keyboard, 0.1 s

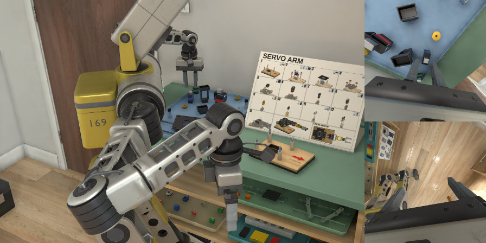R 59 627 793, 0 100 0, 9 0 -100, 110. L -8 791 1846, 0 100 0, -98 0 21, 30. Base. Camera 876, -3 46 89, 100 6 0

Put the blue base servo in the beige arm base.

L> f3
